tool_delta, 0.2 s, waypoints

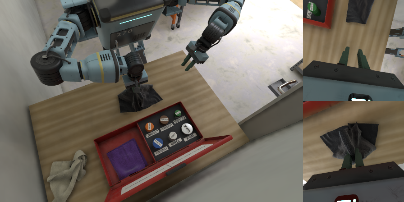R -45 760 447, 0 100 -1, -93 0 -38, 11. L 214 702 562, -38 91 -18, -44 -1 90, 26. Base. Camera 1690, 4 89 45, 100 -5 0

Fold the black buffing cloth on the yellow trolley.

R498503481500500499495 L500500500 B500500500
